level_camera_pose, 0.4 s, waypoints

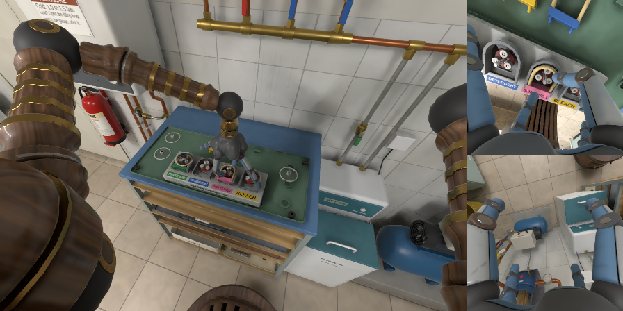R 820 450 153, 0 100 0, -25 0 97, 195, tips 0 -110 179, 109 0 179, 0 109 179, -109 0 179. L -22 615 475, -3 100 -4, 65 5 76, 48, tips 0 34 179, 146 0 158, 0 -34 179, -145 0 158. Base. Camera 708, 0 75 66, 100 0 0
R705612288500600500475500597195t500500500i500500500m500500500r500500500 L494654369497600496565505576048t500500500i500500500m500500500r500500500 B500500500

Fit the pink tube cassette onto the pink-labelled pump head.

L494659369495600495565507576048
